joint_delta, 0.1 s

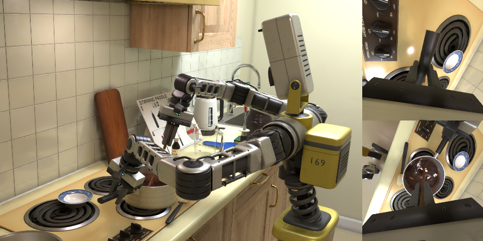R joints 105 -14 -80 65 -88 88 -53, 418 191 237, 18 21 -96, 68 68 28, 9. L joints 67 80 -68 109 -108 71 122, 466 402 93, 42 4 -91, 91 2 42, 23. Torso joints 466. Base. Camera -375 1341 673, 52 -81 -25, -83 -55 4

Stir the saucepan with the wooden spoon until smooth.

R505555507581539554529491 L500500500499499500502494 B500500500
